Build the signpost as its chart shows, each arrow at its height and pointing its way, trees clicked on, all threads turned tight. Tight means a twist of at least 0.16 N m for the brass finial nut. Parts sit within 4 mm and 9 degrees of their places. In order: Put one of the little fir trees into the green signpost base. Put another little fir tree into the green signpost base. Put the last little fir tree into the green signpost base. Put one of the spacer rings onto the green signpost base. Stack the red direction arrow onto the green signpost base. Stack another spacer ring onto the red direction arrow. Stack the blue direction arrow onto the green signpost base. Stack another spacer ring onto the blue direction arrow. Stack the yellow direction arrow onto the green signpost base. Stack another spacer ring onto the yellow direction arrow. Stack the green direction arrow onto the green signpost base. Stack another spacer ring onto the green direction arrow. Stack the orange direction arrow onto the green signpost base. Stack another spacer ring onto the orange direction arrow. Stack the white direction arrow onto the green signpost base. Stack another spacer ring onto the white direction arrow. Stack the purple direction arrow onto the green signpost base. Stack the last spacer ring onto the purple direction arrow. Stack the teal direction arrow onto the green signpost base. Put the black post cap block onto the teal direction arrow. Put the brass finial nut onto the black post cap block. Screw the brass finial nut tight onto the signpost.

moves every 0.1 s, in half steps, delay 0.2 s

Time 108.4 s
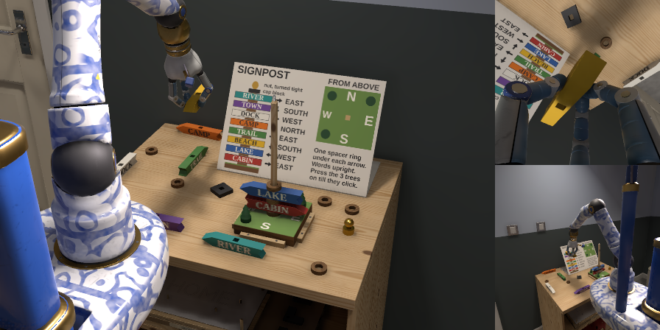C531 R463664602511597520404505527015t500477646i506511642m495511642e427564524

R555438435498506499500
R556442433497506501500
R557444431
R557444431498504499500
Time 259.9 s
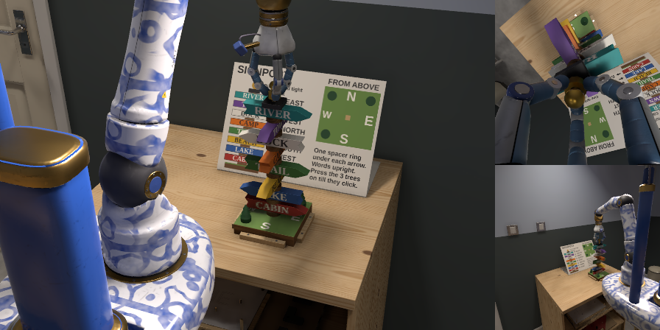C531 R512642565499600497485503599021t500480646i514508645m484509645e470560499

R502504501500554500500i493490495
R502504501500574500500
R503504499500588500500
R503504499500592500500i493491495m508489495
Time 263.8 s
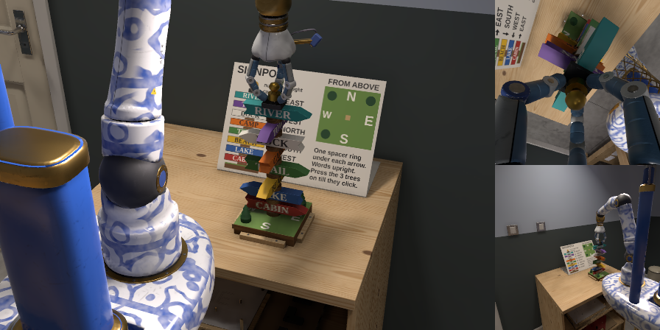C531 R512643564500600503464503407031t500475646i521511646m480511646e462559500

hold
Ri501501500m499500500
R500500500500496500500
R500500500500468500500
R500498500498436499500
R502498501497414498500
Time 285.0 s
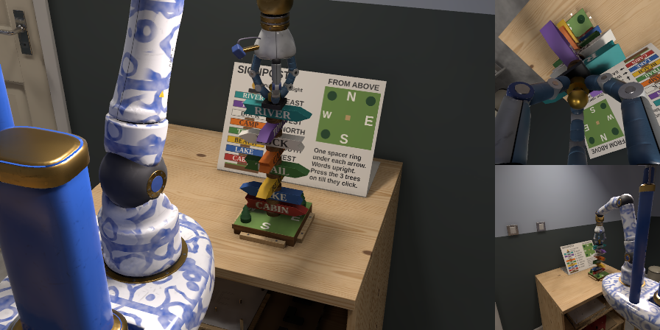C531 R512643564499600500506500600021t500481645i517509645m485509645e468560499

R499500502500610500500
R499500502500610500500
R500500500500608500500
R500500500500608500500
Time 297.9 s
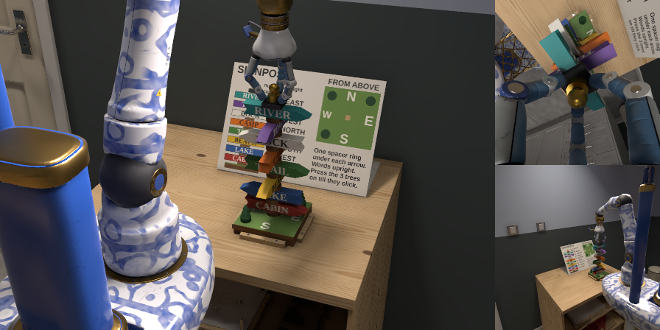C531 R512643564499600500597501523035t500474646i522513646m478513646e466560500

R500500500500430500500t500502500i498499500m501499500
R500500500500458500500t500508500i493496500m506496500
Rt500504500i498498500m502499500
Rt500508497i490494496m510494496
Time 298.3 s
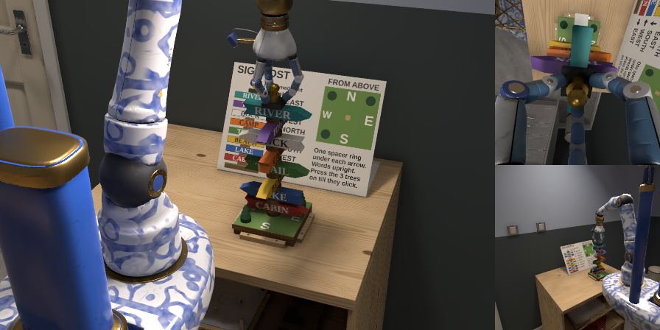C531 R512643564499600500568500573033t500475646i521513646m479512646e467560499

Rt500516492i480488488m521488488
Rt500517491i479488487m522488487
Rt500517491i480488487m521488487
Rt500518491i478488486m522488486
R500500500i477487485m523487485
Rt500519491i476487485
R500500500500504500500t500519490i476486484m524487484
R499500502500526500500i475486483
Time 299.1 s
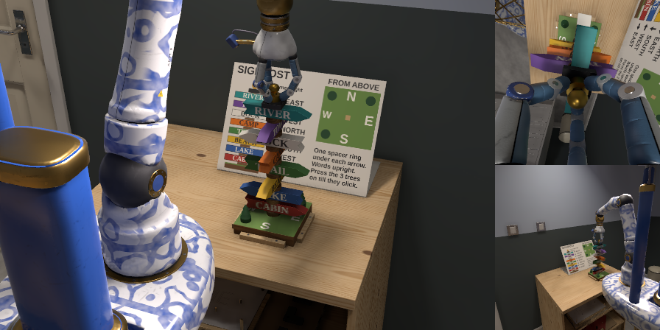C531 R512643564499600500566501575020t500481645i516509645m484509645e467560499

R499500502500554500500t500520489m525486483
R500500500500574500500i474485482m526486483
R500500500500586500500t500522487i472484480m528485480
R499500502500588500500t500525485i469483476m530483477
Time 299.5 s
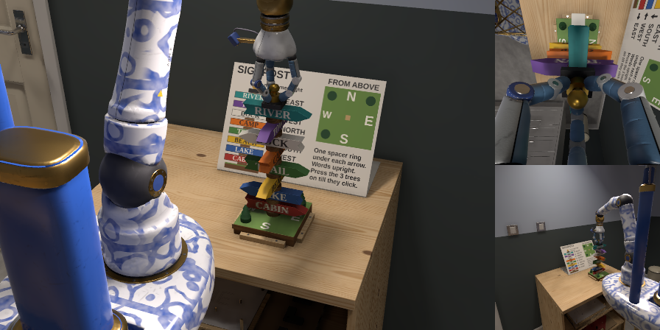C531 R512643564499600500580501560020t500481645i516509645m484509645e467560499

R499500502500588500500
R502498501500590500500
R502498501500590500500t500522487i470487479m525481480
R500498500500580500500t500522487i469491479m525478478
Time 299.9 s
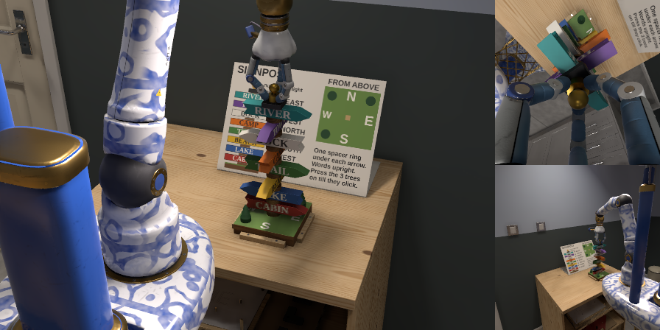C531 R512643564499600500600501498020t500482645i517507645m486511645e466560500

R500498500500564500500t500517491i473498486m517477485
R500498500500536500500t500518490i470499484m516475484
R503498499500514500500t500520489i467498481m518471481
Rt500523487i464497478m521469477
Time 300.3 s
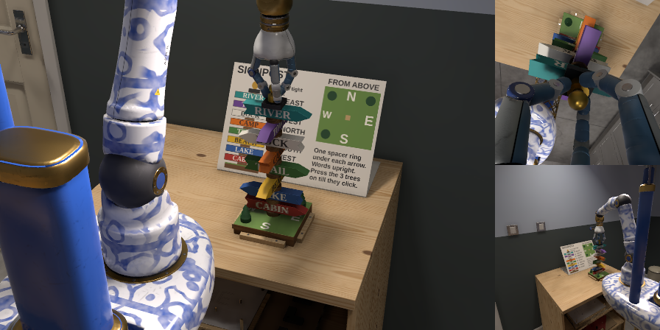C531 R512643564499600500582501442020t500483644i518501644m490516644e465560501

Ri464498478m521468477
Rt500518490i471496483m519475482
Rt500506497i490498496m507492496
R500496500t500499500i501500500m500501500
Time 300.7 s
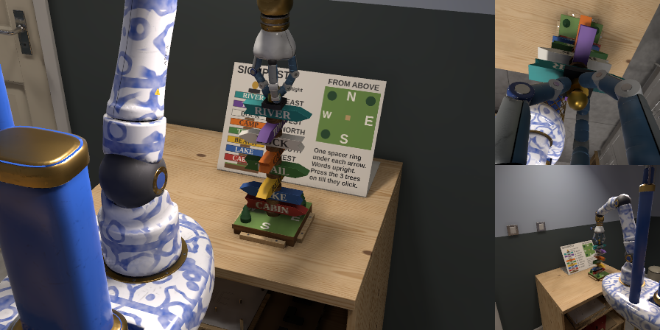C531 R512643564498600500578501438019t500483644i517501644m489515644e465560501

Rt500499500i501501500m499501500
R500498500t500499500i501502500m498501500
Rt500499500i501502500m498500500
Rt500494500i505506500m493501500
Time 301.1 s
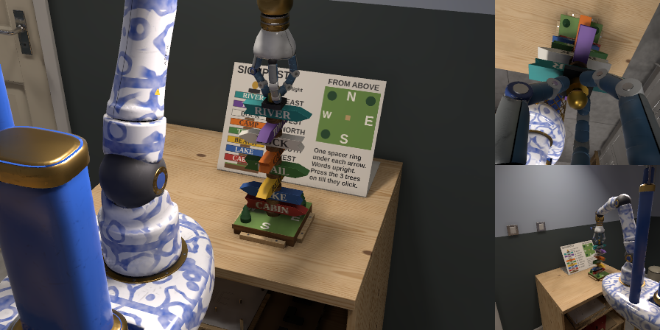C531 R512643564499600500578501438024t500480645i520501644m488517645e465560501

Rt500488501i510510501m488501501
Rt500490501i507511502m488500502
Ri504509502
Rm495499501
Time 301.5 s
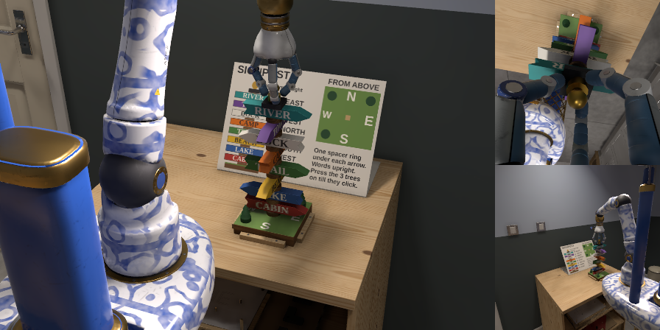C531 R512643564499600500578501437039t500472645i526508645m480517645e465560501

Rt500499501
Ri500501500
Ri500501500
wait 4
R500484500
R498468499
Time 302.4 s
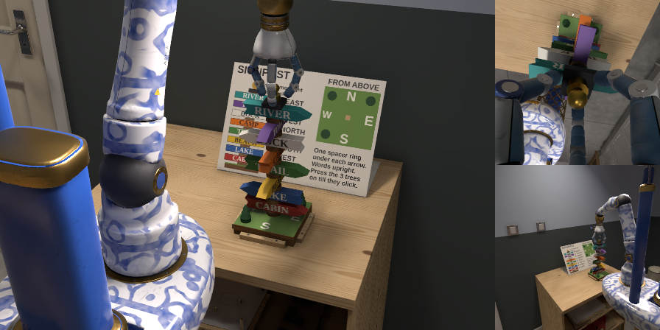C531 R512643564499600500578501437048t500468647i527516646m473516647e465560501

R497450494
R493440487t500498500i503502500m497501500
R482450474t500494500i505503500m494503500
R472464459i505503500
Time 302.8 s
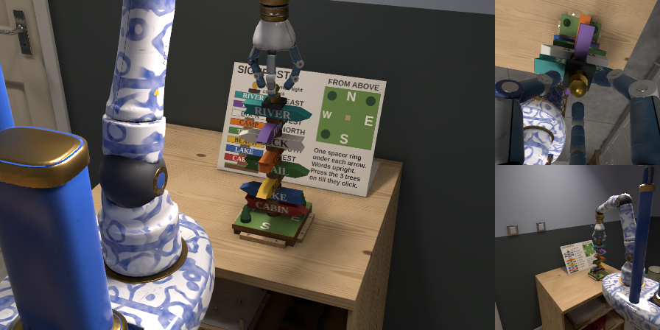C531 R512636564499600500578501437048t500468647i527516646m473516647e464559499

R461472439
R451478424
R448482418
R452486422
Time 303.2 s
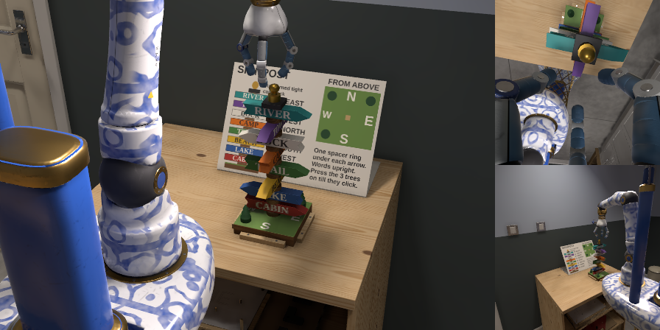C531 R506627555499600501578501437059t500462647i532519646m468519647e459556488

R465492444
R477496467
R488498484
hold
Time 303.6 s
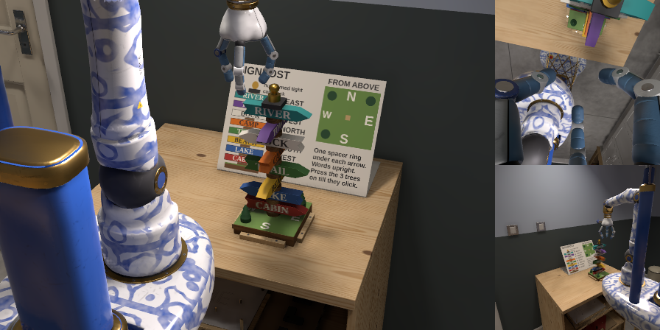C531 R496624539499600501578501437060t500462647i533519646m467519647e452554470

hold
hold
R508500514t500505500i496498500m504497500
R518502529500498500500
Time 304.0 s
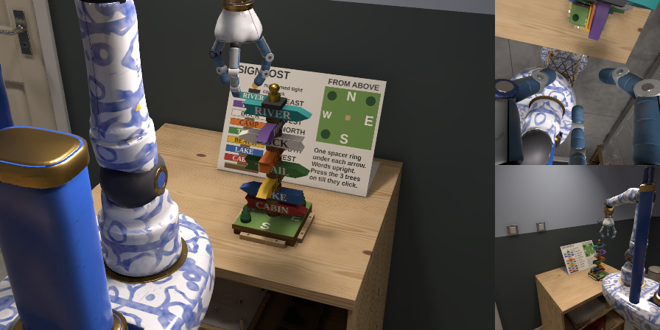C531 R494624537499600500578501437060t500462647i533519646m467519647e451555468

R533506548500486500500t500505500i496498500m504497500
R539508561500470500500t500504499i496497499m505497499
R536510555500450500500t500515495i483490493m518490493
R527508542501436498500t500503500i497498500m503498500
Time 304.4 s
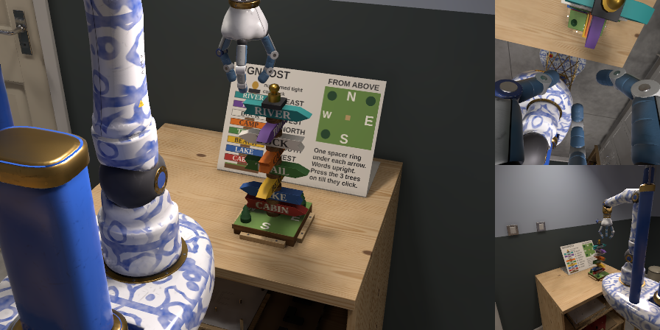C531 R498624543499600500581501441051t500467647i529517646m471517647e454554475

R523506536503430499500t500507498i491495497m509495497
R523508536503430499500t500495502i505503503m494504503
R528514541501436498500
R528516543500444500500
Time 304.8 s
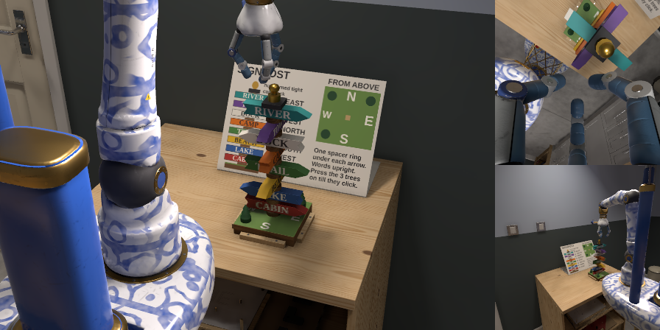C531 R505626553498600500598501482033t500474645i521512644m480511644e459556487

R524516539500466500500t500498501
R520514530i501501501
R510508515503498499500
R503502504
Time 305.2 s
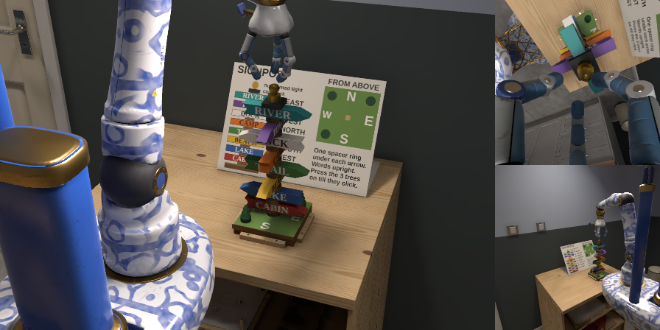C531 R510630562498600499598502522041t500471646i524514646m476514646e463558497

hold
hold
R500512500t500502500i498499500m501499500
R500526500t500505499i493496498m505497499
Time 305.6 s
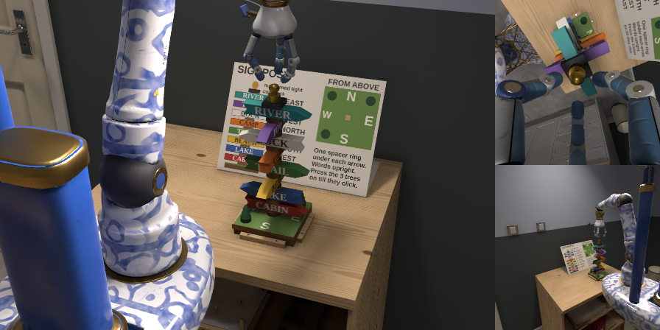C531 R512631564499600500597501523042t500471647i525515647m475514646e464559499

R501536498t500502500i499499500m501499500
R499540497t500505498i493496497m506496498
R498536499t500499501i502501501m499501501
R500528500t500501501i499500501m500500501
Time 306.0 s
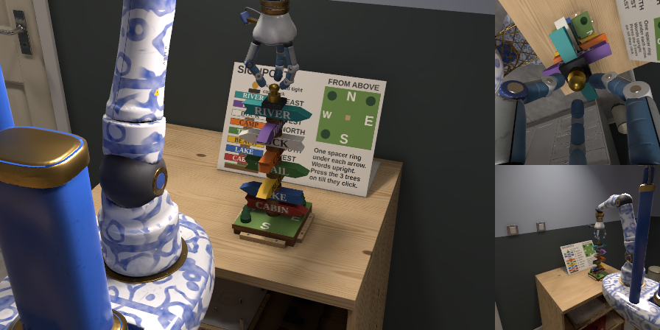C531 R512636564499600500597501523034t500474646i521512646m478513646e464559499

R500518500t500506501i496498501m504498501
R500508500t500512500i491495500m509494500
R500504500t500508497i490494496m510494496
Rt500517491i478487487m522487487
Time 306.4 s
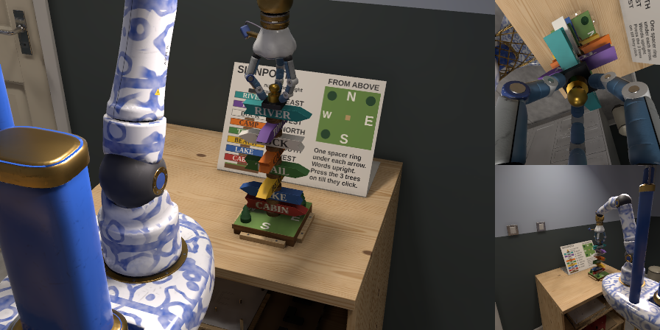C531 R512642564499600500597501523031t500476647i520512647m479512646e465560500

Rt500525483i468481474m532482475
Rt500528482i466480471m534480472
Rt500528482
Ri466479471m533479472
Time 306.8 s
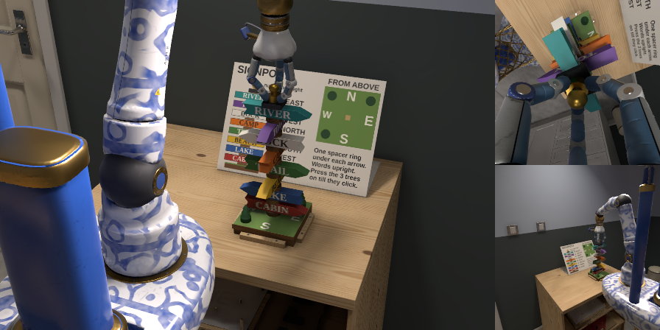C531 R512643564499600500597501523020t500482646i515509646m485510645e465560501

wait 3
R500498500500518500500
R500498500500536500500
R500498500500542500500
R500500500500540500500m530477473
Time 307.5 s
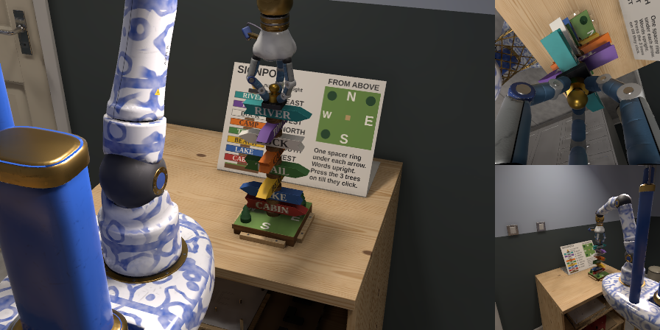C531 R512643564499600500599501514019t500482645i516509645m486511645e465560501

R499500502500524500500
Ri461484470m525474474
hold
Ri460486470m524473474
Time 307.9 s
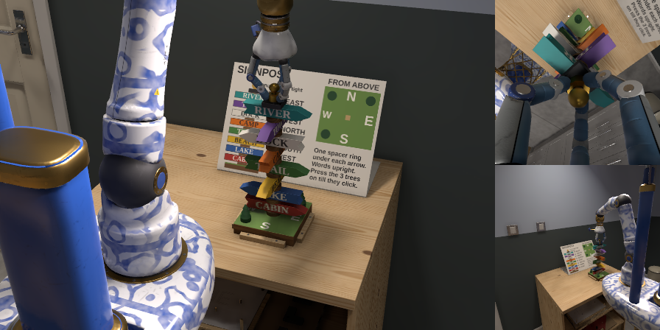C531 R512643564499600500600501491020t500482645i519505646m490513644e464560501

R499500502498504499500
R499500502498518499500t501528482m524472474
R499500502500532500500i459487470
R499500502500540500500
R502500501500538500500t501527483i458487469m526479476
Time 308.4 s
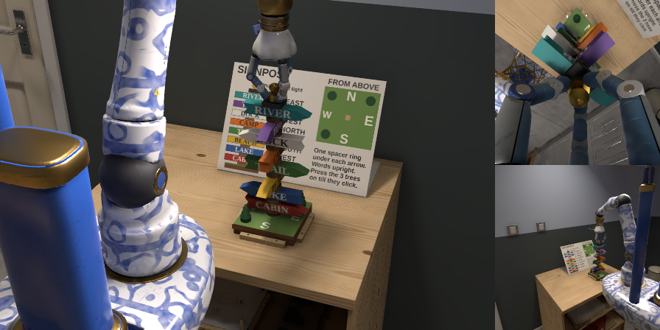C531 R512643564499600500598501483019t500483645i520506646m488509644e464560501

R502500501500524500500
Rt501527483i456489469m526480478
Rt501526483i455490468m525480478
Rt501526483i455491468
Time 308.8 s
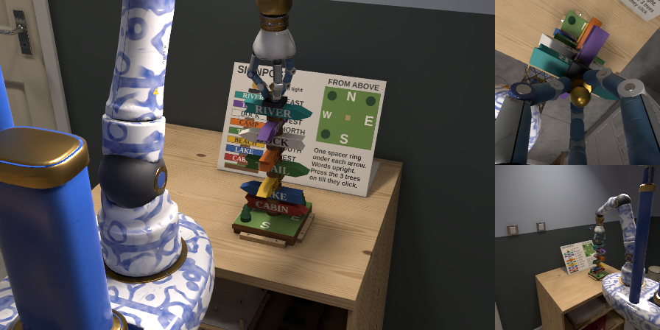C531 R512643564499600500593501463019t500483645i522504646m488506643e464560501

Rt501520488i462489476m520485485
Rt500507497i486496495m507494496
Rt500499500i500500501m499500500
R502500501t500499500i500501500
Rt500499500i500502500m498500500
Rt500499500i501502500m499500500
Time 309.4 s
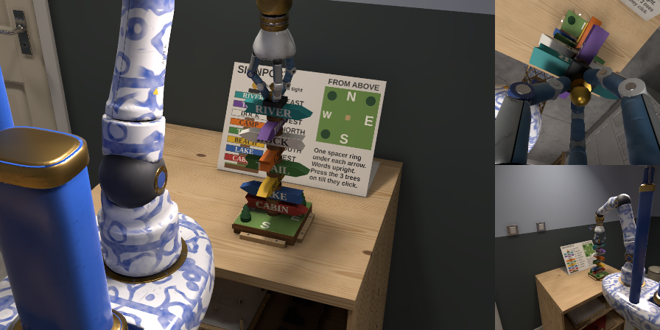C531 R512643564499600500593501462021t500482645i523504646m488507644e464560501

Rt500495500i504505500m494503500
Rt500488500i506508500m488507501
Rt500488500i504508500m487509501
Rt500493501i502506501m491506502
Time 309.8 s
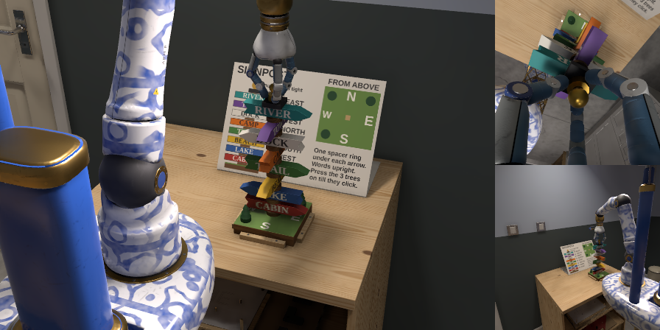C531 R512643564499600500592501462028t500478646i525506646m483509645e464560501

Ri500504500m497502501
hold
hold
hold
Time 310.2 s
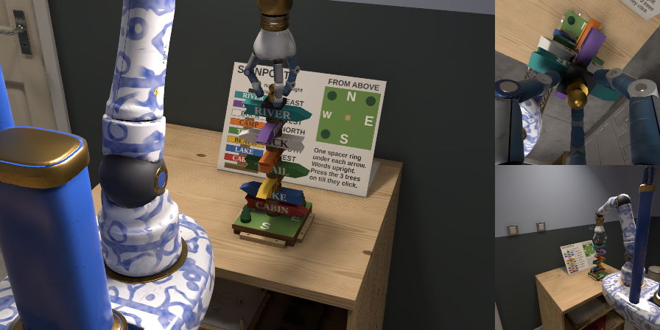C531 R512643564499600500592501462049t500468646i528515647m472516646e464560501

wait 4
R500484500
R499466497
R497450494
R491440488t500497500i503502500m497502500
R482450474t500494500i505503500m495503500
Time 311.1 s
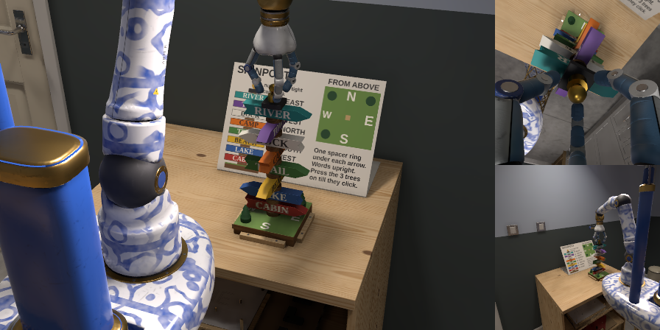C531 R512639564499600500592501462048t500468646i528516646m472516646e464559500

R473464458t500495500
R461474439
R451478424
R448480418
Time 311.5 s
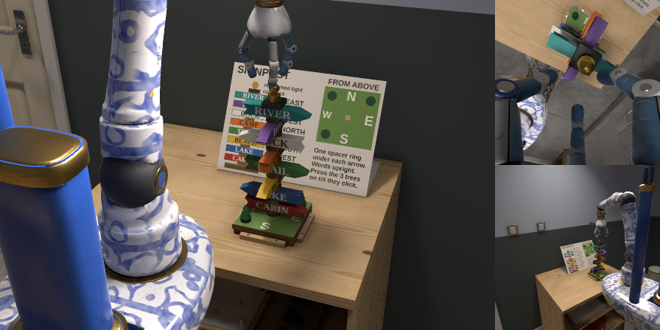C531 R508629558499600501592501462057t500463647i532518646m468518646e460557492

R454484423
R465492444
R476498466
R488500484
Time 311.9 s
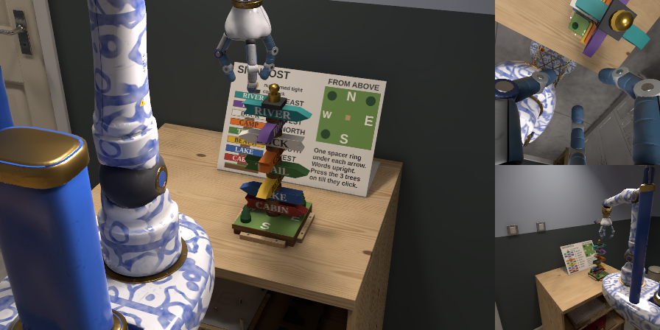C531 R498624541500600501592501462059t500462647i533519646m467519646e454554472

hold
hold
hold
hold
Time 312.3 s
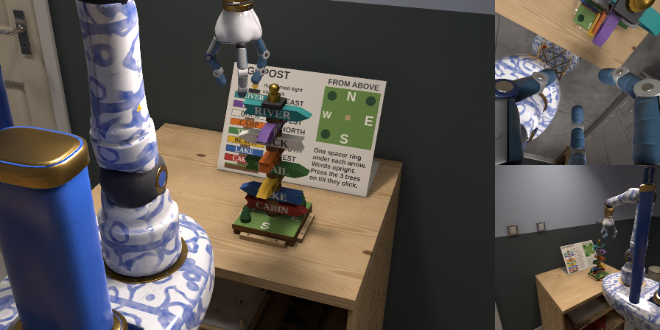C531 R494624537499600500592501462059t500462647i533519646m467519646e452555467

hold
hold
hold
hold
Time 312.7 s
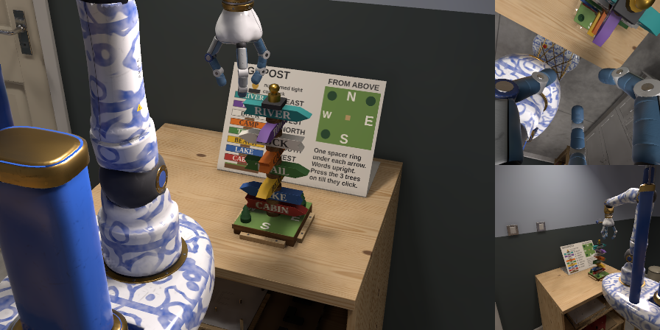C531 R494624537499600500592501462059t500462647i533519646m467519646e452555467

hold
hold
hold
hold
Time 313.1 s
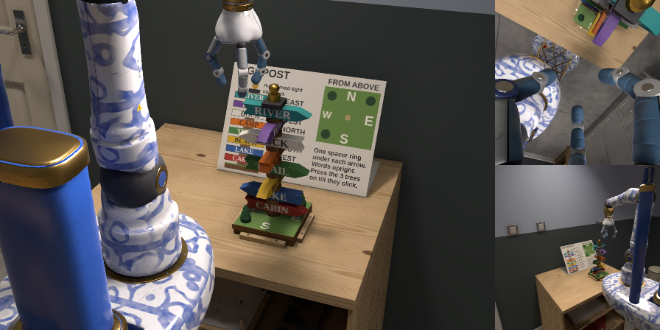C531 R494624537499600500592501462059t500462647i533519646m467519646e452555467

done
